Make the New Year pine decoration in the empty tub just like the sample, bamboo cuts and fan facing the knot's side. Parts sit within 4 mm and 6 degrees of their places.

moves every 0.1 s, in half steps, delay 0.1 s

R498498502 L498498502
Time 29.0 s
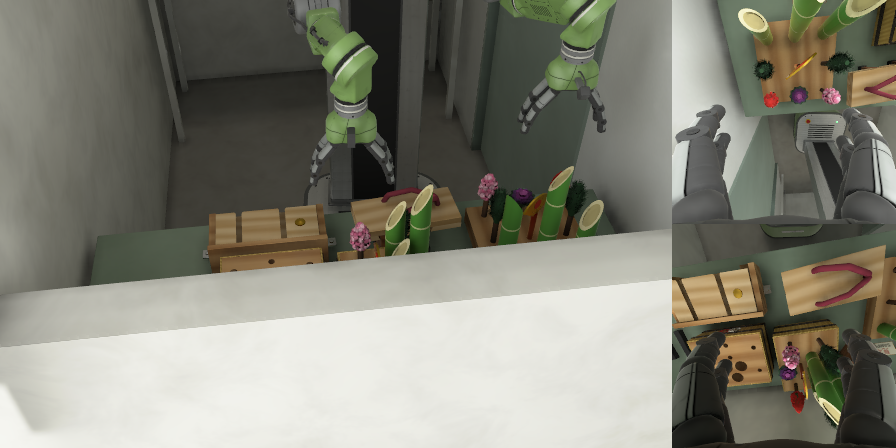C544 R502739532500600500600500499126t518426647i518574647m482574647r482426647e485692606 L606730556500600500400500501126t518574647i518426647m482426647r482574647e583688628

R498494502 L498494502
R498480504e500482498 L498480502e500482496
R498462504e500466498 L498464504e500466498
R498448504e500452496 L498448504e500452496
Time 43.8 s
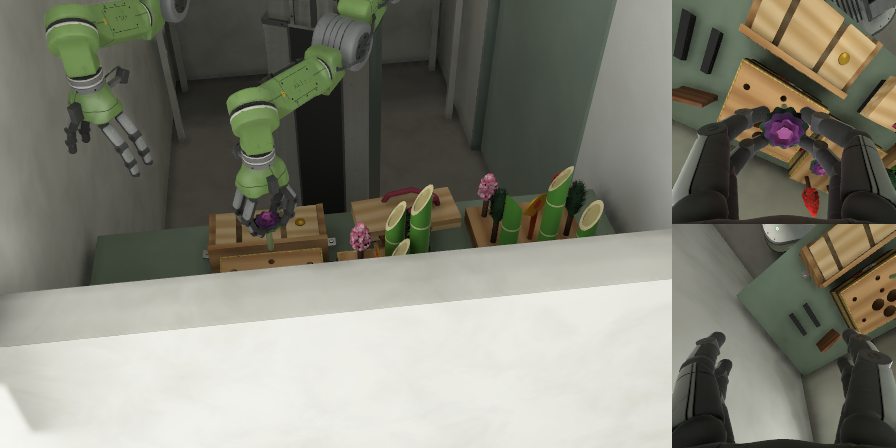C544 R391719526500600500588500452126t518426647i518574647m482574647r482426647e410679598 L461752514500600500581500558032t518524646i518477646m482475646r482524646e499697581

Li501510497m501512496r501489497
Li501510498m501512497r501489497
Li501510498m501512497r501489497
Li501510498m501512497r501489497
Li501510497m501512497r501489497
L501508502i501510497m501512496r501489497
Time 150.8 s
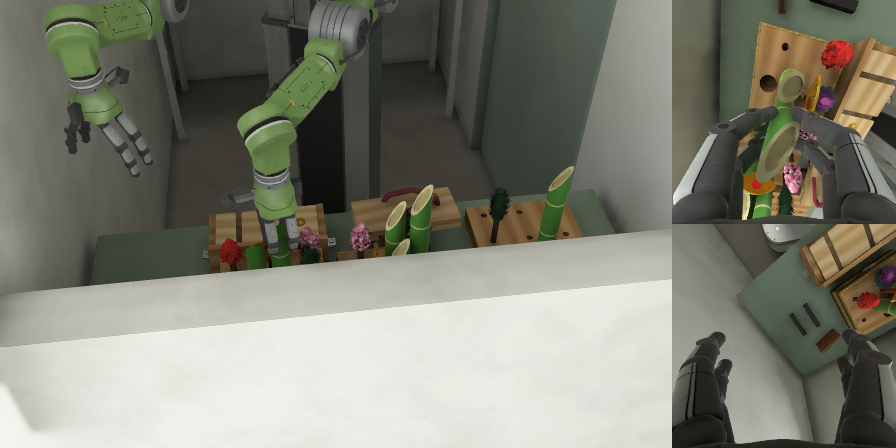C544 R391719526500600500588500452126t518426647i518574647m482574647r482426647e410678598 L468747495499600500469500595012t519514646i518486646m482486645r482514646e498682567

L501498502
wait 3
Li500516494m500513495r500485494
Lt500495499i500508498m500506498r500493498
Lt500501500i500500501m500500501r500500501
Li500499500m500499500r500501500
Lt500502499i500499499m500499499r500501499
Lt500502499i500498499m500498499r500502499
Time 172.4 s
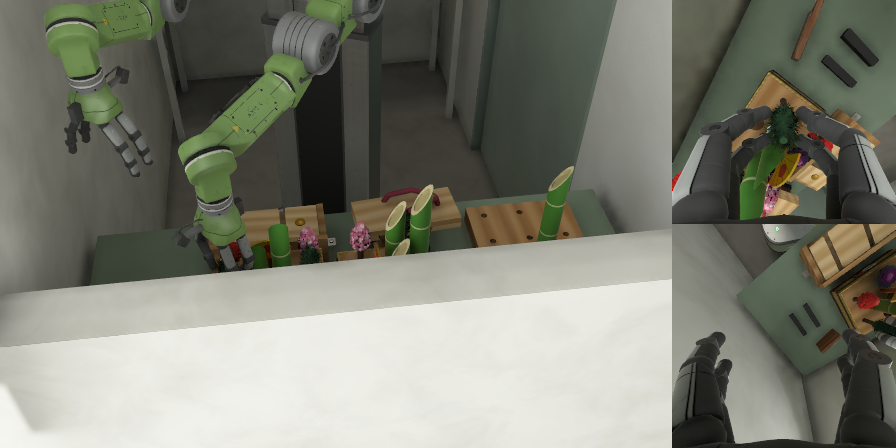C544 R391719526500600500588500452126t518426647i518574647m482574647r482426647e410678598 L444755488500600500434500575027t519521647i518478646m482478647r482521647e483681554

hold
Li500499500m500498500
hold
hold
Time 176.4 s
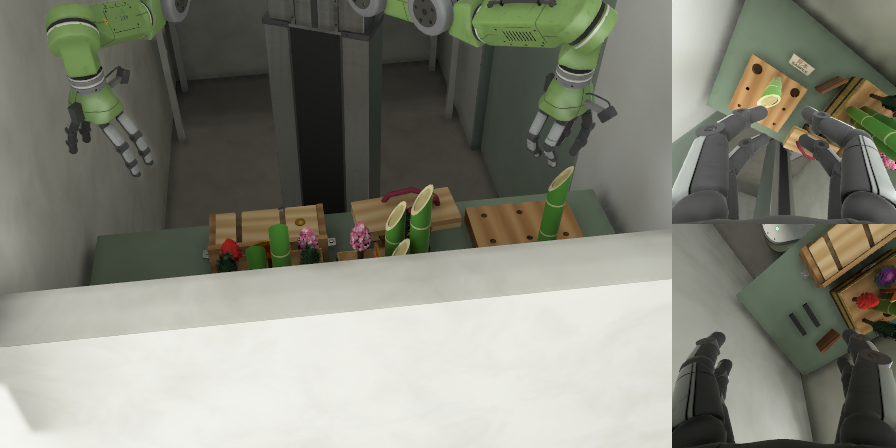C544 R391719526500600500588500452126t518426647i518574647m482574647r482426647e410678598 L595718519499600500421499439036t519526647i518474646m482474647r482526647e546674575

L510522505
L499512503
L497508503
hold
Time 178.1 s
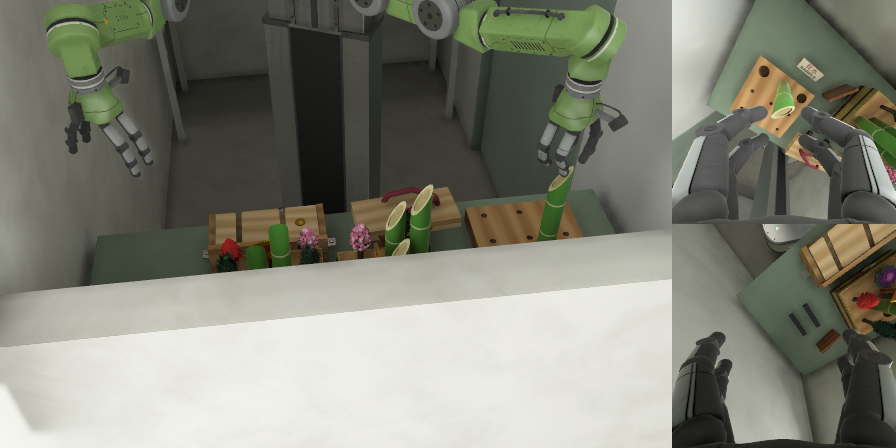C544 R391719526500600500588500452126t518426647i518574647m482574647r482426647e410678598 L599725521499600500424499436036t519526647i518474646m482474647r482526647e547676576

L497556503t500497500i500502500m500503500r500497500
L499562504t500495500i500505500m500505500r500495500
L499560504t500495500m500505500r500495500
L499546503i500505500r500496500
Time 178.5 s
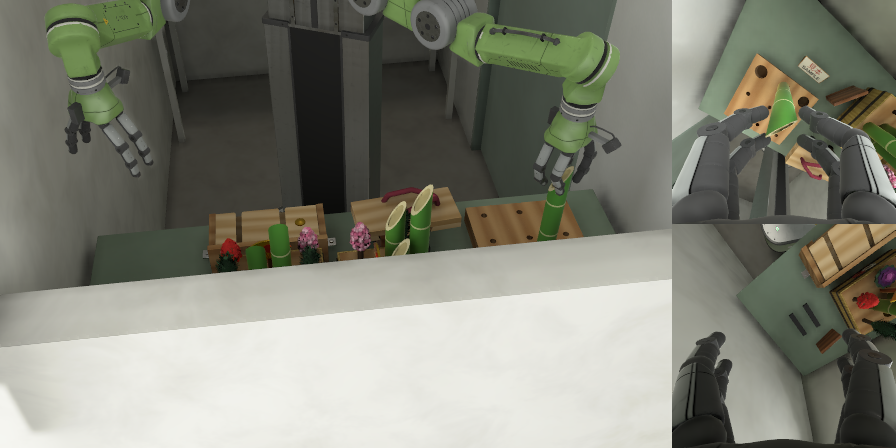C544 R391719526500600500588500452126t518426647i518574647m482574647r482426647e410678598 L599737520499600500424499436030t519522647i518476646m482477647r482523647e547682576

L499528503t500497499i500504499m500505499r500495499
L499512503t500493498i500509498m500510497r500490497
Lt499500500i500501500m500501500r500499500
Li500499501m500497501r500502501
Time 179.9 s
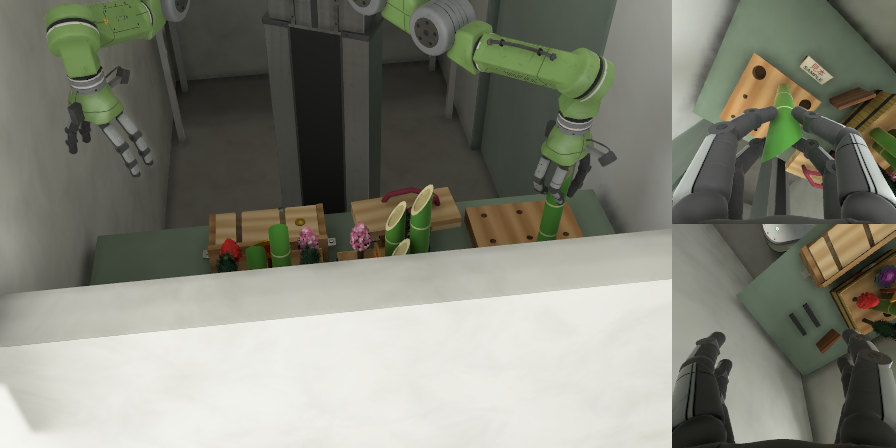C544 R391719526500600500588500452126t518426647i518574647m482574647r482426647e410678598 L599743520500600500423500436014t519515646i518485646m482487645r482514645e546686577

hold
L499494503r500487495
L499480503
L499464503
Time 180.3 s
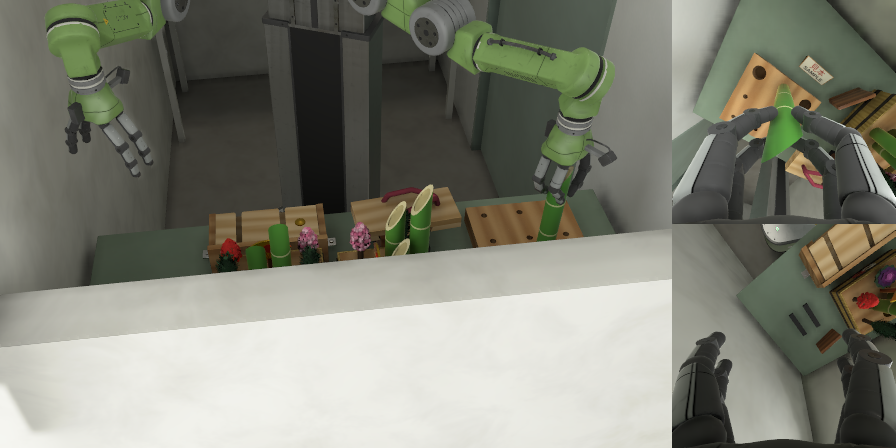C544 R391719526500600500588500452126t518426647i518574647m482574647r482426647e410678598 L599742520500600500423500436014t519515646i518485646m482488645r482513645e546686577

L499452503
L496446501
L487442492500502500500e501476489
L474442477502508499500e497478482
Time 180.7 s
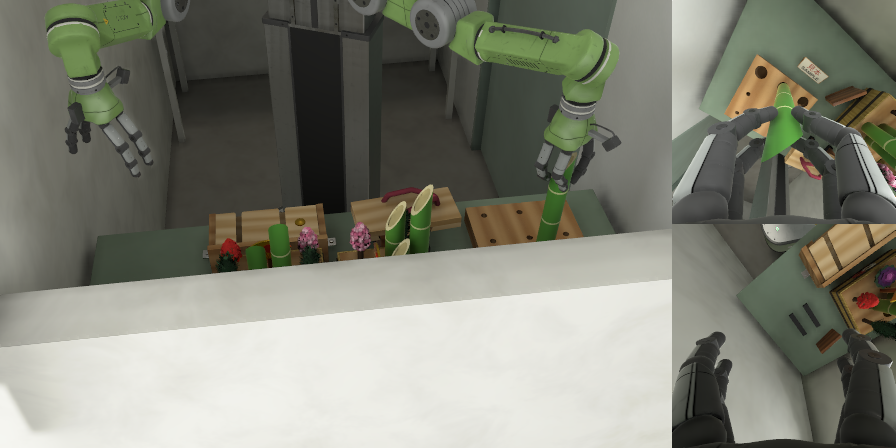C544 R391719526500600500588500452126t518426647i518574647m482574647r482426647e410678598 L599733520500600500423500436014t519515646i518485646m482488645r482513645e546682576

L453448456500514500500
L435454439500520500500
L423462430500524500500
L422462426500524500500
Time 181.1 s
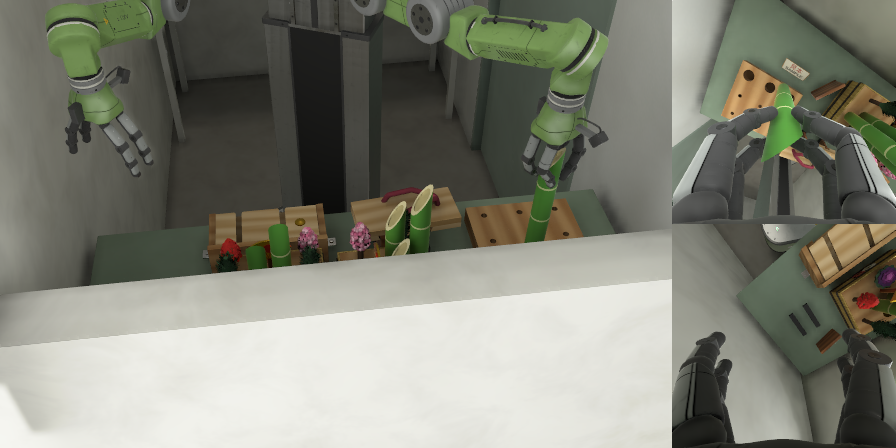C544 R391719526500600500588500452126t518426647i518574647m482574647r482426647e410678598 L588723510500600500417500445014t519515646i518485646m482488645r482513645e544677572

L420468426501524502500
L420468426501522502500
L420468426498522501500
L418468427498524501500e476476449
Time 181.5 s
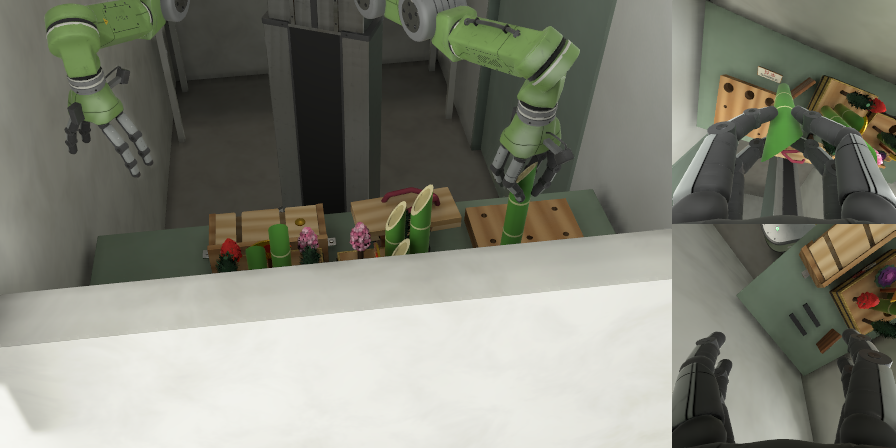C544 R391719526500600500588500452126t518426647i518574647m482574647r482426647e410678598 L572717494500600501409500459014t519515646i518485646m482488645r482513645e539670563

L417468430498524501500t499490496i501514494m501510496r501488495e475476447
L417468430498522501500e474472445
L415468430498522501500e471468446
L412470433498522501500e469466447
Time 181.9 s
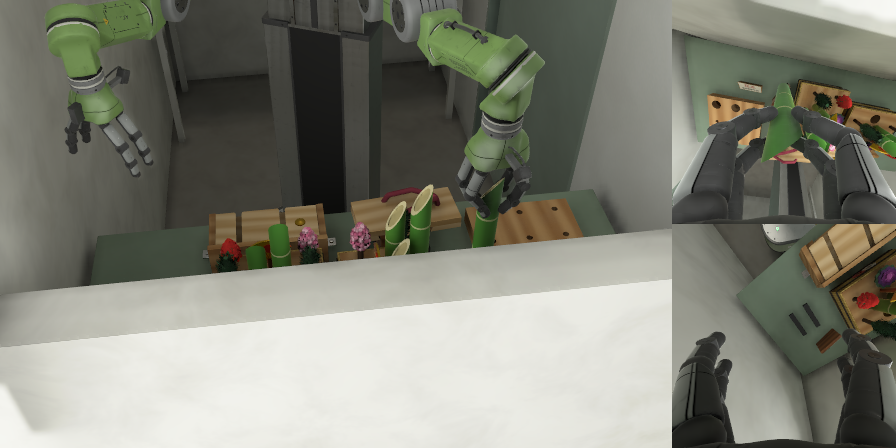C544 R391719526500600500588500452126t518426647i518574647m482574647r482426647e410678598 L556711478500600501403500475014t519515646i518485646m482488645r482513645e534665552

L410468440498524501500e464466451
L405468450498524501500e461468456
L398470463498524501500e454474468
L392474475498524501500e450488474
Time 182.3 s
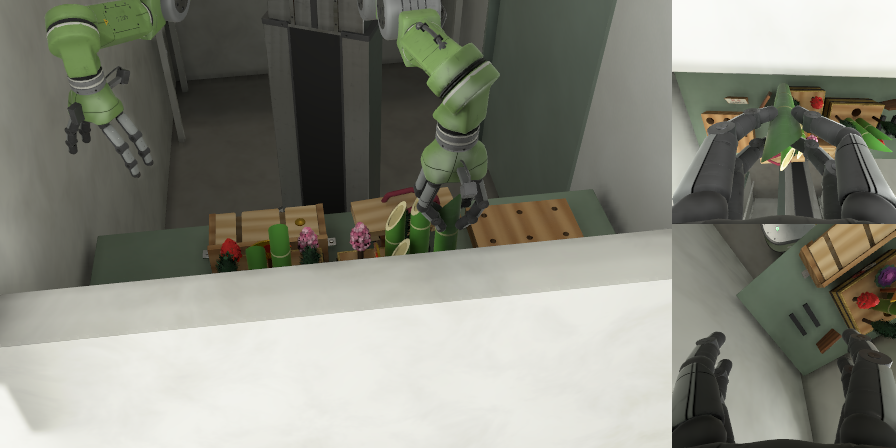C544 R391719526500600500588500452126t518426647i518574647m482574647r482426647e410678598 L537705466500600500400500491014t519515646i518485646m482488645r482513645e527658542

L390478489498524501500
L388484497500524500500i501514494m501510496r501488496
L387488508500526500500i501514494m501510496r501488496
L386496519500526500500i501514494m501510496r501488495
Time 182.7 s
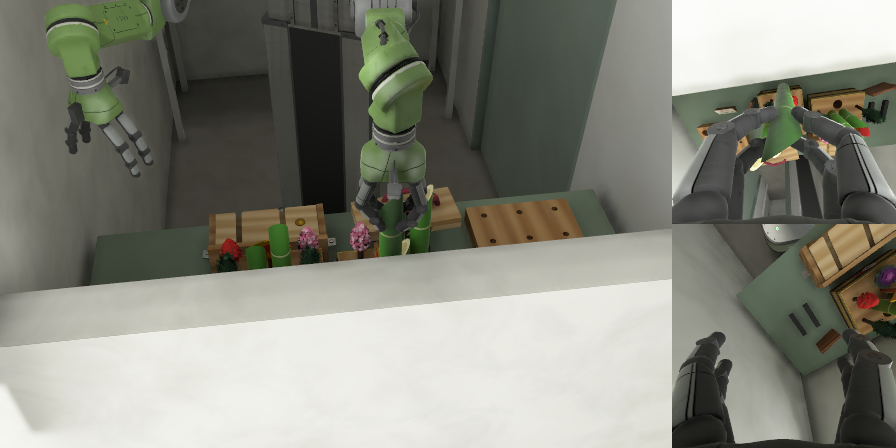C544 R391719526500600500588500452126t518426647i518574647m482574647r482426647e410678598 L517702463500600500400500507014t519515646i518485646m482488645r482513645e516655539

L390500530498526501500i501514494m501510496r501488495
L393504540501526502500i501514494m501510496r501488495
L395508547501526502500i501514494m501510496r501488495
L397512553501526502500i501514494m501510496r501488495
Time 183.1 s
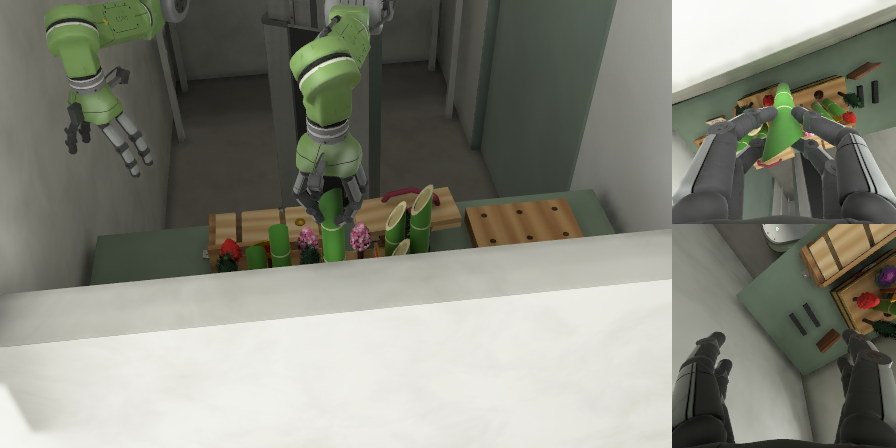C544 R391719526500600500588500452126t518426647i518574647m482574647r482426647e410678598 L491703469500600500404500528014t519515646i518485646m482488645r482513645e505656543

L400516555500526500500i502514494m502510496r502488495
L404518555500524500500i502514494m502510496r502488495
L418522553500520500500i502514494m502510496r502488495
L437524547501516502500i502515494m502510496r502488495
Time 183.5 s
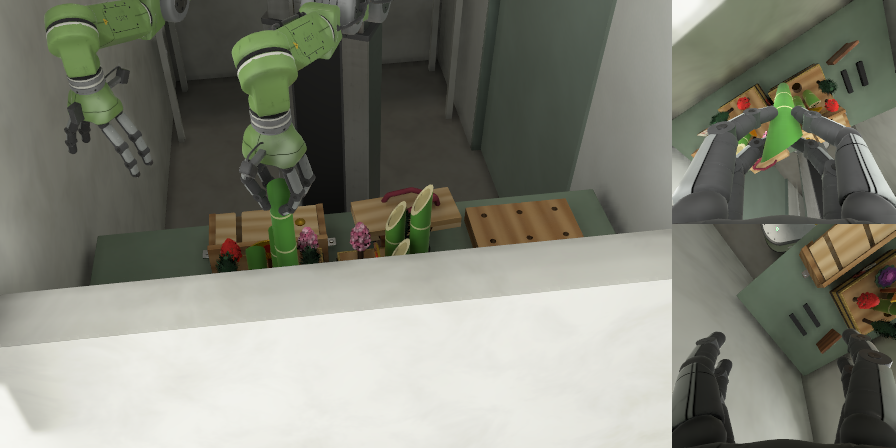C544 R391719526500600500588500452126t518426647i518574647m482574647r482426647e410678598 L471706480500600499410501544014t519515646i518485646m482488645r482513645e496659551

L462526533501512502500i502515494m502510496r502488495
L483528518t498490496i502515494m502510497r502488496
L496522508i502515494m502510497r502488496
L501516504i502515494m502510496r502488495
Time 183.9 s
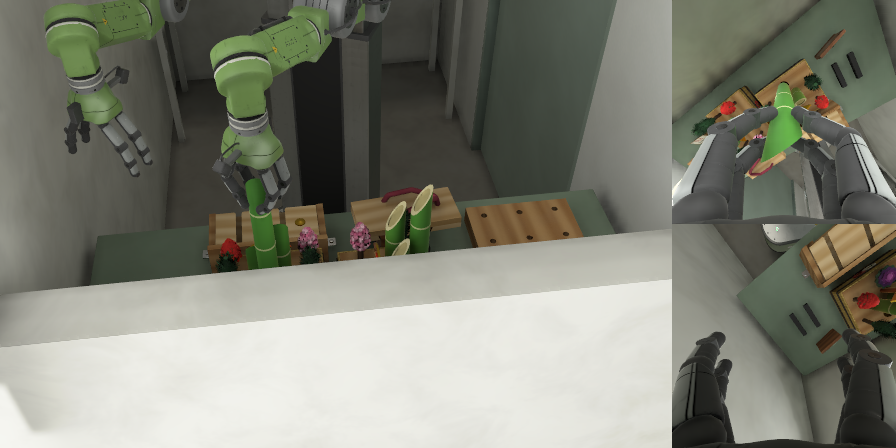C544 R391719526500600500588500452126t518426647i518574647m482574647r482426647e410678598 L463712485500600499414500550014t519515646i518485646m482487645r482513645e493664556

L501510504i502515494m502511496r502488495
L501506504i502515494m502511496r502488495
Li502515494m502511496r502489495
Li502515494m502511495r502489495
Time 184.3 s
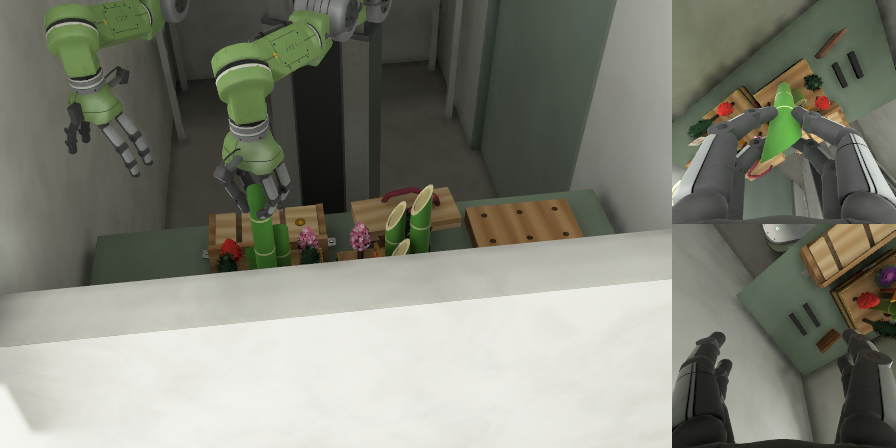C544 R391719526500600500588500452126t518426647i518574647m482574647r482426647e410678598 L463714485500600500413500550014t519515646i518485646m482487646r482513646e493665556

Li502515494m502511495r502489495
Li502515494m502511496r502489496
Li502514494m502510496r502488495
Li502514494m502510496r502488495
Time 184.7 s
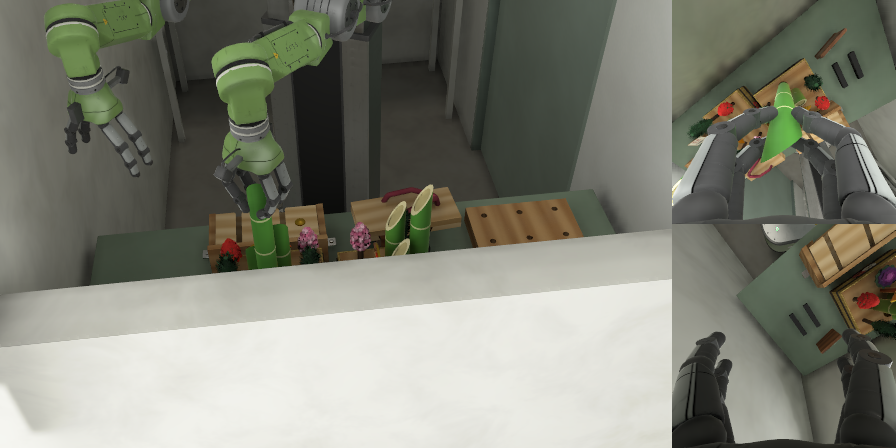C544 R391719526500600500588500452126t518426647i518574647m482574647r482426647e410678598 L463714485500600500413500550014t519515646i518485646m482487645r482513645e493665556

L503500503i502515494m502510496r502488495
Li502515494m502511496r502489496
Li502515494m502511496r502489496
Li502515494m502510496r502488496
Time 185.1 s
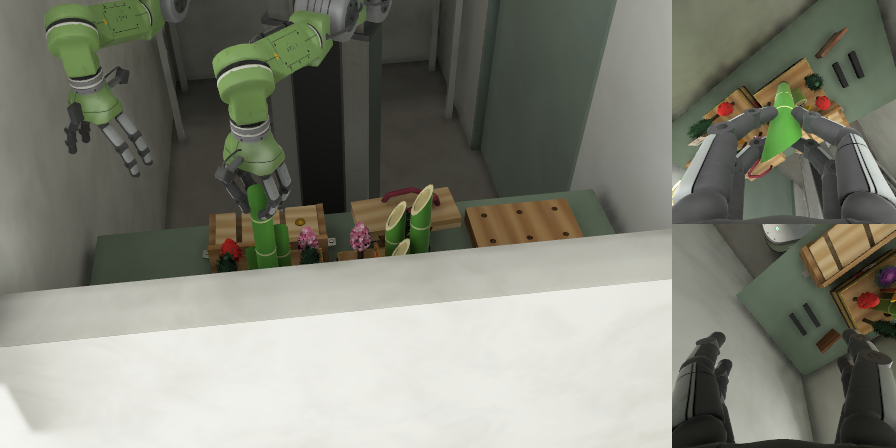C544 R391719526500600500588500452126t518426647i518574647m482574647r482426647e410678598 L464715485500600500413500550014t519515646i518485646m482487646r482513645e493666556

Li502514494m502510496r502488495
Li502514494m502510496r502488495
L501504504i502515494m502511496r502488495
L504518505500498500500i502515494m502511496r502489495
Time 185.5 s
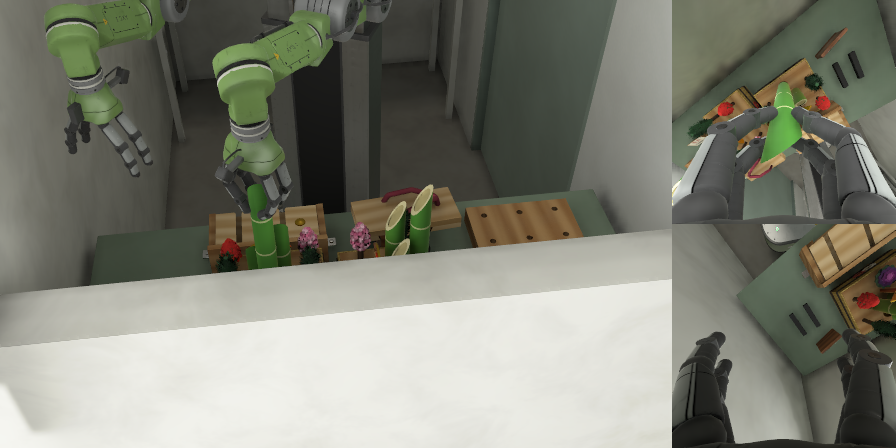C544 R391719526500600500588500452126t518426647i518574647m482574647r482426647e410678598 L464715485500600500413500550014t519515646i518485646m482487646r482513646e493666556

L504526505i502515494m502511496r502489495
L502524506i502515493m502511495r502489495
L499516504i502515494m502511496r502489496
L501512502i502515494m502511496r502489496
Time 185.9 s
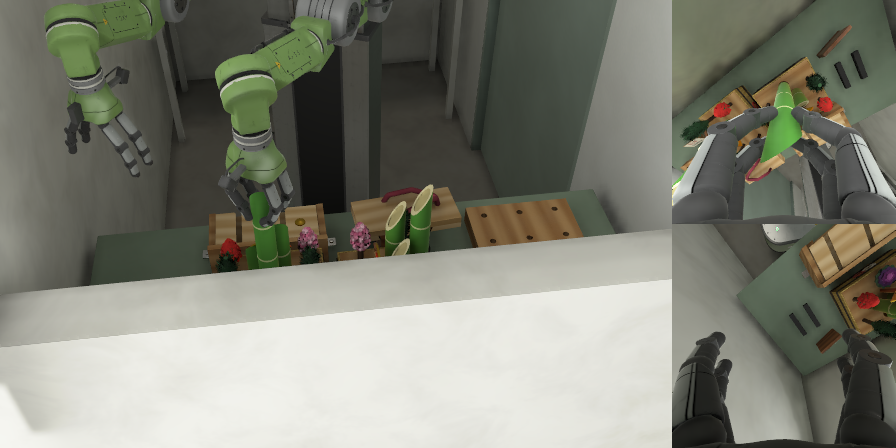C544 R391719526500600500588500452126t518426647i518574647m482574647r482426647e410678598 L464720486500600500413500549014t519515646i518485646m482487646r482513645e494668557

L501512502i502514494m502510496r502489496
L501514502i502514494m502510496r502488495
L501512504i502514494m502510496r502488495
Li502514494m502511496r502488495
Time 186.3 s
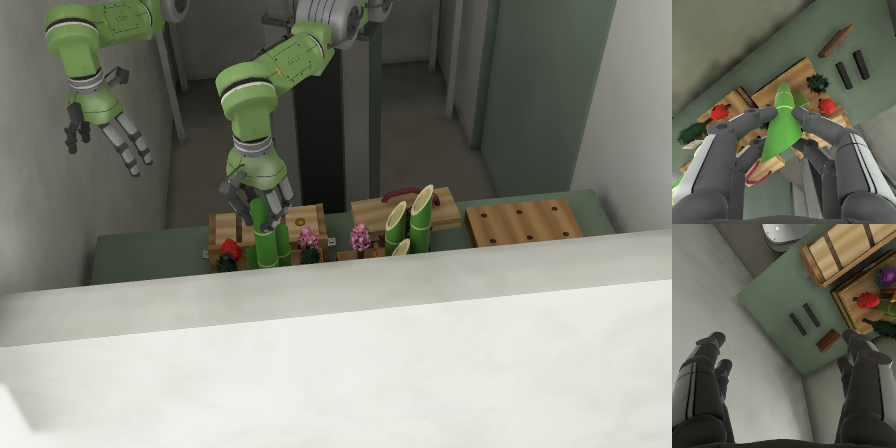C544 R391719526500600500588500452126t518426647i518574647m482574647r482426647e410678598 L464723485500600500413500549014t519515646i518485646m482487646r482513646e494670557

Li502514494m502511496r502488495
Li502514494m502511496r502488495
Li502514494m502511496r502488496
L501506502i502514494m502511496r502488496
L501520502i502514494m502511495r502488495
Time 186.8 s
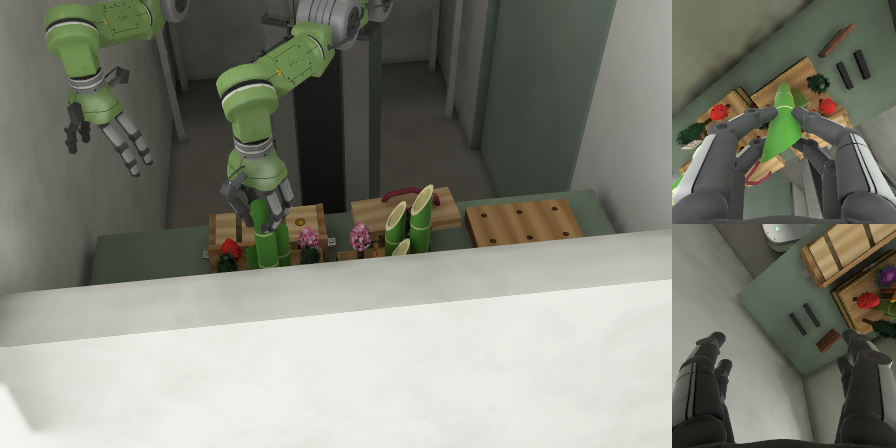C544 R391719526500600500588500452126t518426647i518574647m482574647r482426647e410678598 L464723486500600500413500549014t519515646i518485646m482487646r482513645e494671557

L501534502i502515494m502511496r502489495
L501542502i502515494m502511496r502489495
L501540502i502515494m502511496r502489495
L501532502i502514493m502511495r502489495
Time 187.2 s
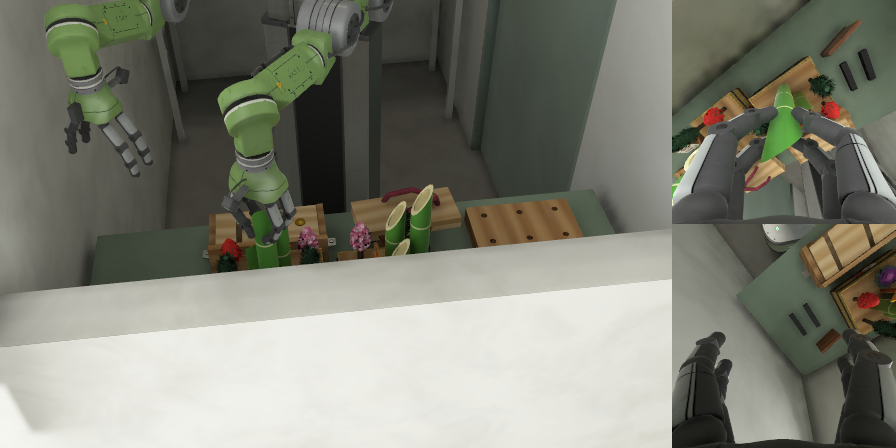C544 R391719526500600500588500452126t518426647i518574647m482574647r482426647e410678598 L464731485500600500413500549014t519515646i518485646m482487646r482513645e494674557

L501520502t499495498i501507497m501505498r501494498
L501508504t500501500i500501500m500501500r500500501
Li500499500m500499500r500501500
L501504504t500502500i500499500m500498500r500502500
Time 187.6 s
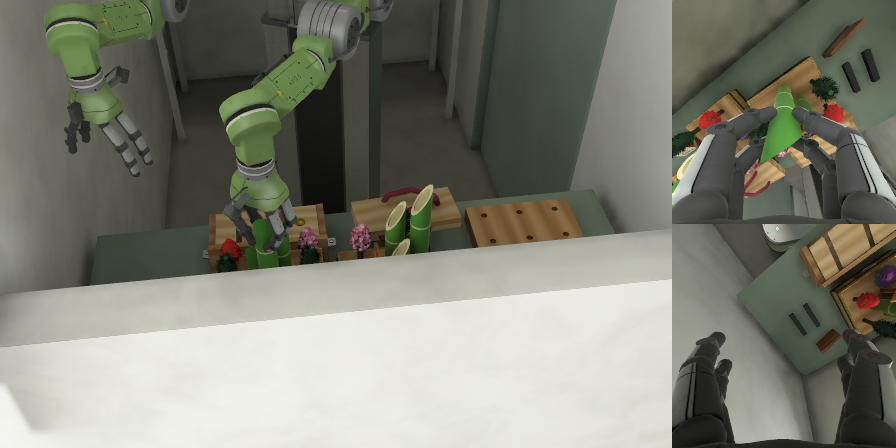C544 R391719527500600500588500452126t518426647i518574647m482574647r482426647e410678598 L464734485500600500413500549015t519516646i518485646m482487646r482514646e494676557

Lt500502500i500498500m500498500r500502500
Lt500502500i500498500m500497500r500503500
Lt500509500i500491500m500489500r500510500
Li500490500r500512500
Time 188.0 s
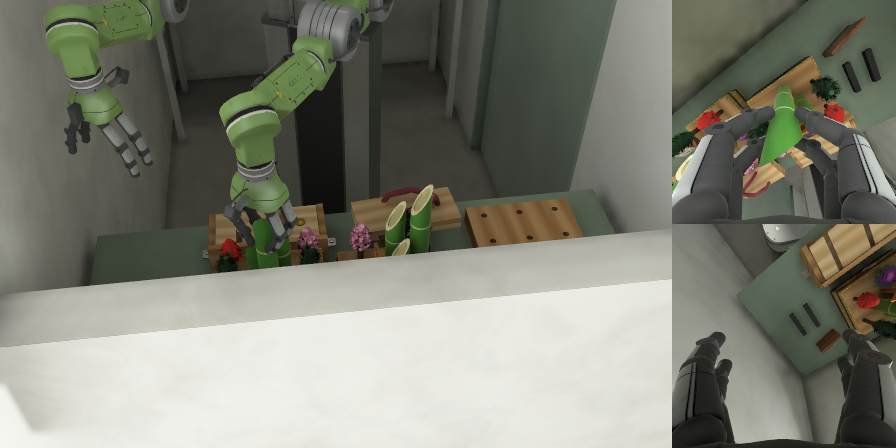C544 R391720526500600500588500452126t518426647i518574647m482574647r482426647e410679598 L464735485500600500413500549021t519519646i518482646m482484646r482517646e494676557

Lt500506501i500493501m500492501r500508501
hold
hold
Li500501500
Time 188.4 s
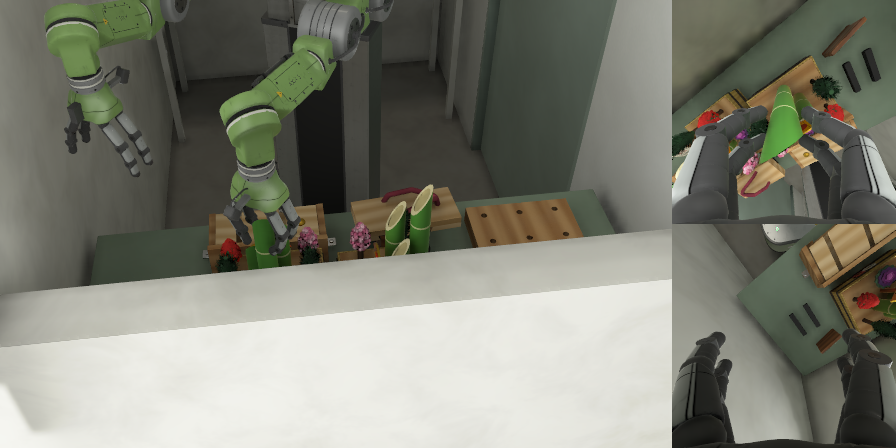C544 R391719527500600500588500452126t518426647i518574647m482574647r482426647e410678598 L464735485500600500413500549037t519526647i518473647m482474647r482526647e494676557

hold
hold
hold
hold
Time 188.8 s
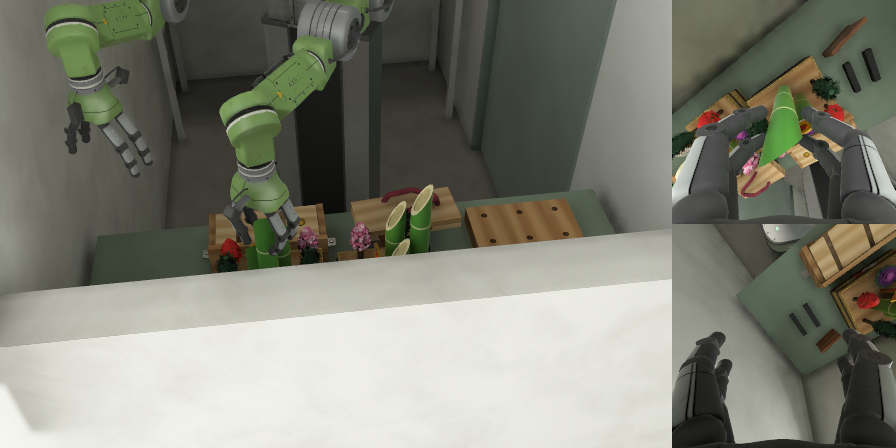C544 R391719526500600500588500452126t518426647i518574647m482574647r482426647e410678598 L464735485500600500413500549036t519526647i518474647m482474647r482526647e494676557

hold
Lt500500499
hold
hold
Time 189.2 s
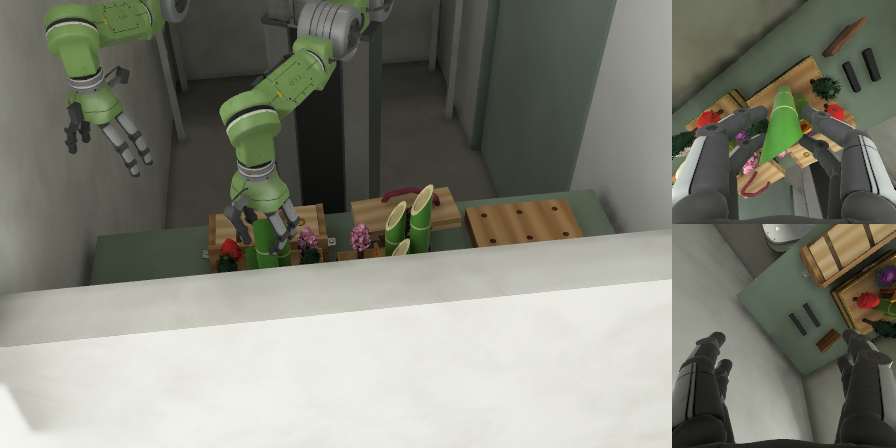C544 R391719526500600500588500452126t518426647i518574647m482574647r482426647e410678598 L464735485500600500413500549036t519526647i518474647m482474647r482526647e494676557

hold
L501482502
L501466502
L501452502
L501448504
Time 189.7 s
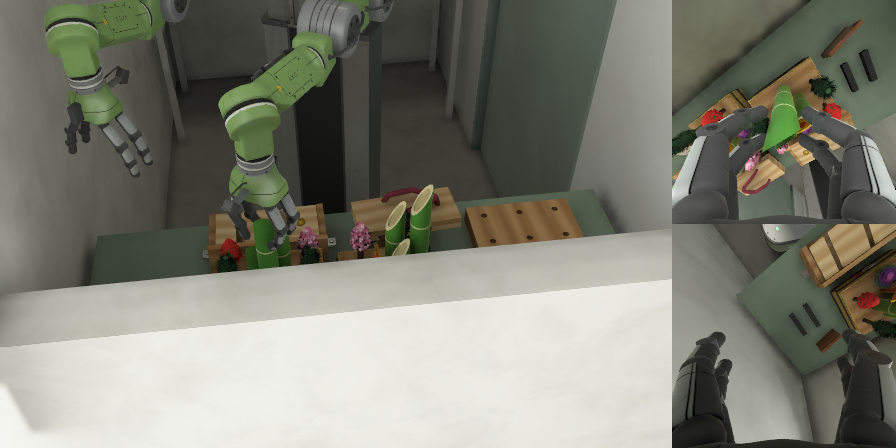C544 R391719526500600500588500452126t518426647i518574647m482574647r482426647e410678598 L464730485500600500413500549036t519526646i518474647m482474647r482526647e494675557

L501444504e495474491
L501444502t500503500i500497500m500497500r500503500e494476489
L501442502t500509500i500491500m500491500r500508500e494474487
L505438503502498499500t500511500i500488500m500488500r500511500e496474487
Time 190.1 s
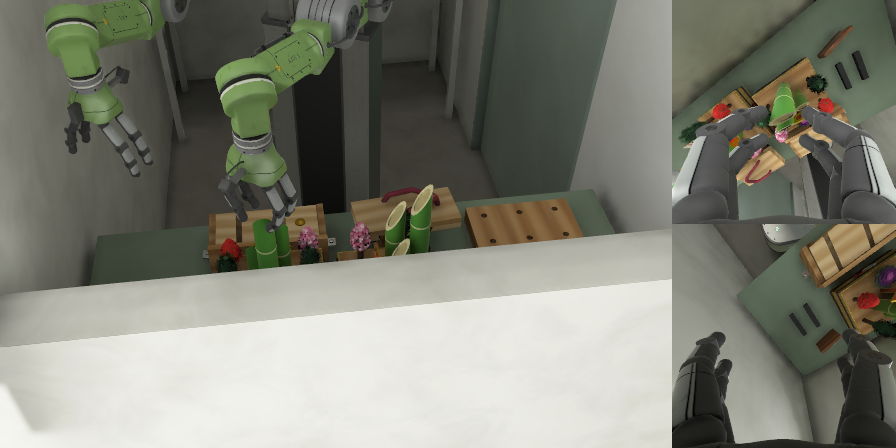C544 R391719526500600500588500452126t518426647i518574647m482574647r482426647e410678598 L464719485500600500413500549039t519528646i518473647m482473647r482527647e494670557

L520440504500496500500r500509500
L543446503500492500500
L572456503500484500500
L593466502502480499500
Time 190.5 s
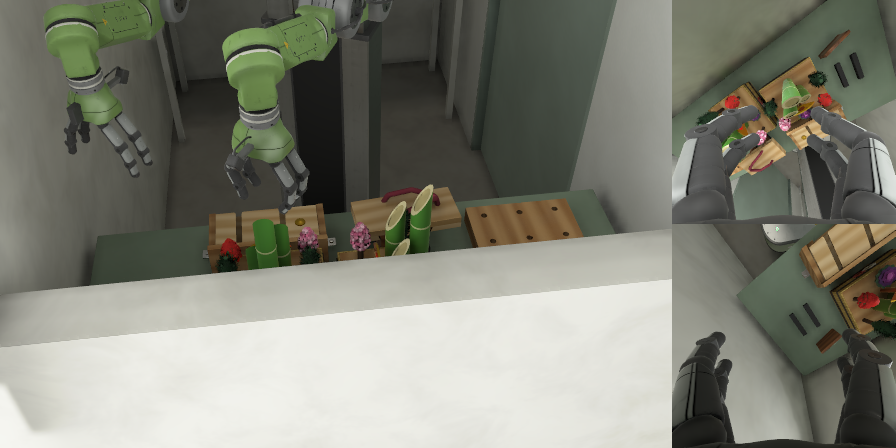C544 R390719526500600500588500452126t518426647i518574647m482574647r482426647e410678598 L469708485499600499411500546059t519537646i518462647m482463647r482537647e495664556

L603474501502478499500
L599478502502480499500e540498502
L582482501500482500500e534504500
L559486502499486498500e523500499
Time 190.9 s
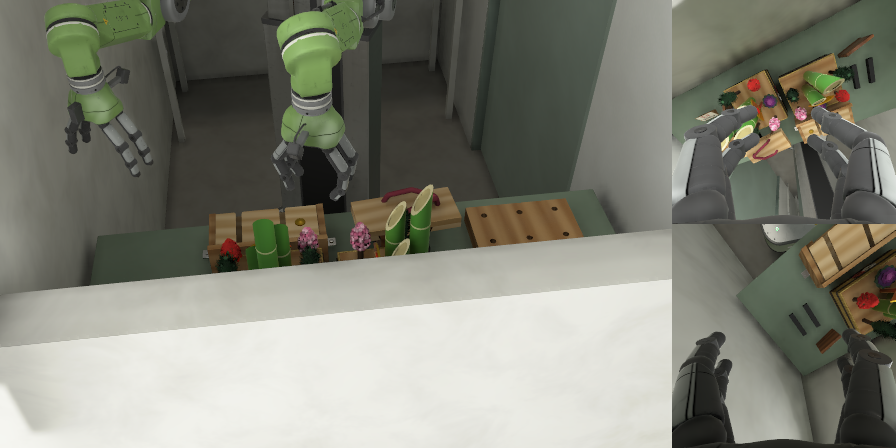C544 R391719526500600500588500452126t518426647i518574647m482574647r482426647e410679598 L490703485499600500405499532060t519538646i518462647m482462647r482537647e504661558

L536488501499492498500e514494498
L518494503e508496498
Le501498497
L501498504
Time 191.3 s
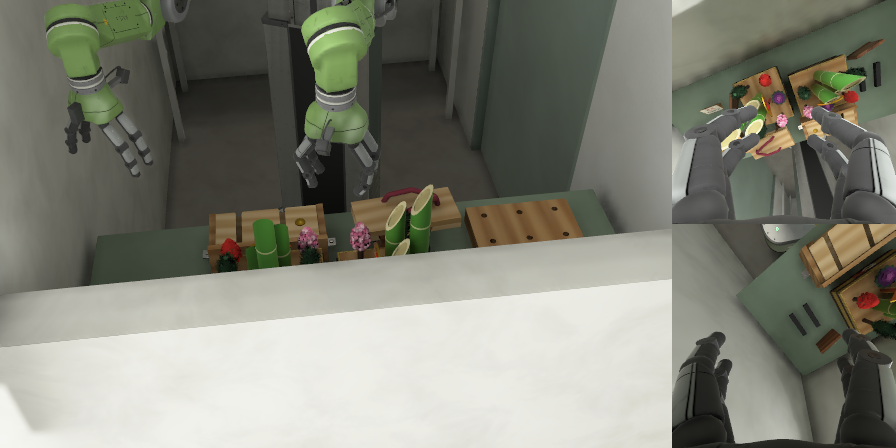C544 R391719526500600500588500452126t518426647i518574647m482574647r482426647e410679598 L497701485500600500404500527060t519538646i518462647m482462647r482537647e508661559

hold
L501498504500498500500
hold
hold
hold
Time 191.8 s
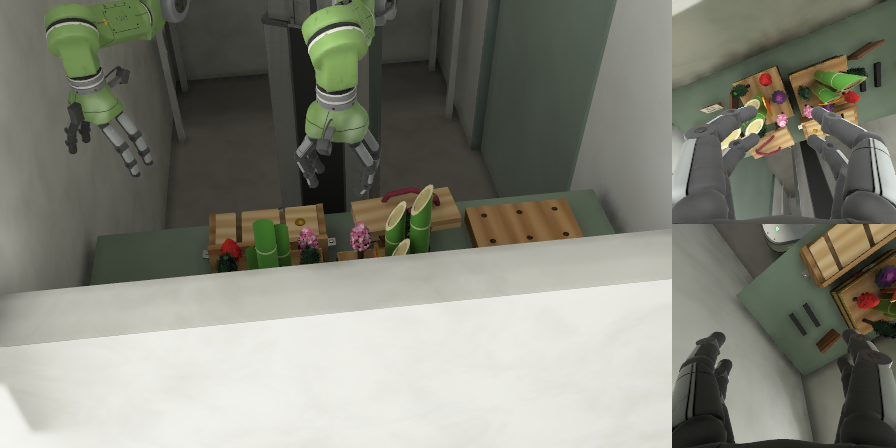C544 R391719526500600500588500452126t518426647i518574647m482574647r482426647e410679598 L497701485500600500404500526060t519538646i518462647m482462647r482537647e508661559

hold
hold
hold
hold
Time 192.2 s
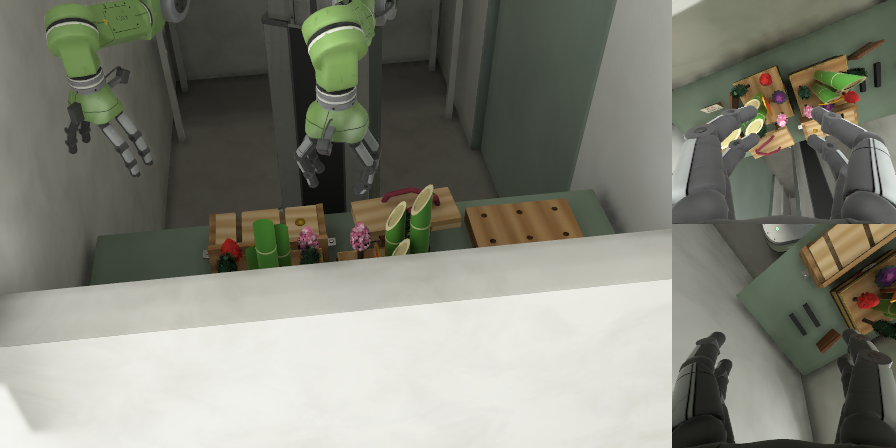C544 R391719526500600500588500452126t518426647i518574647m482574647r482426647e410679598 L497701485500600500404500526060t519538646i518462647m482462647r482537647e508661559

hold
hold
hold
hold
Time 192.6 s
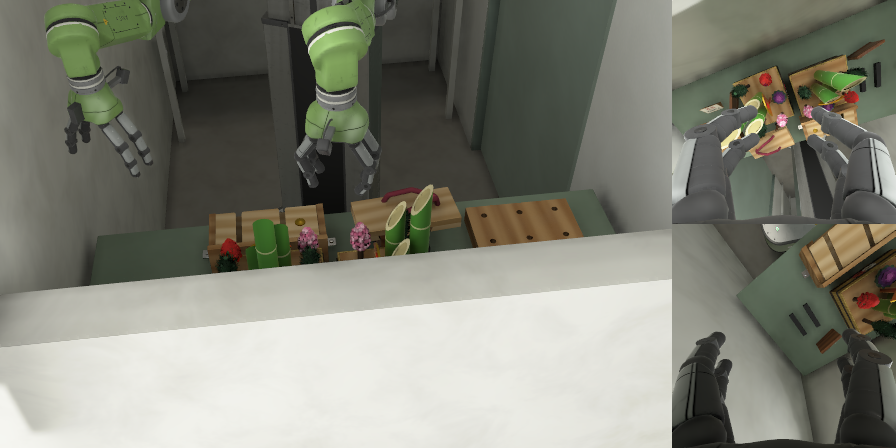C544 R391719526500600500588500452126t518426647i518574647m482574647r482426647e410679598 L497701485500600500404500526060t519538646i518462647m482462647r482537647e508661559

done
